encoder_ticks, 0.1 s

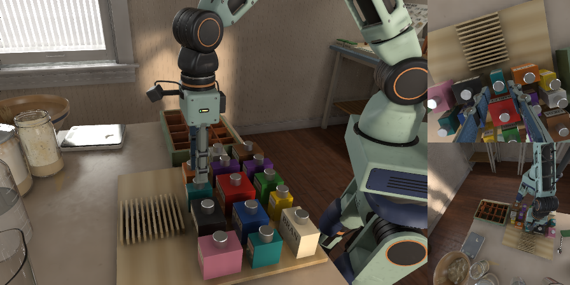R joints -2 33 39 101 -24 55 21, 449 257 122, 0 0 -100, 50 -87 0, 41. Torso joints 426. Base. Camera 291 762 480, 21 -85 -49, -97 -25 2
2022,2418,2489,3194,1773,2678,2286,41,426,0,0,2048

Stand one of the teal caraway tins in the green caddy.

2026,2423,2488,3200,1769,2664,2281,41,426,0,0,2048
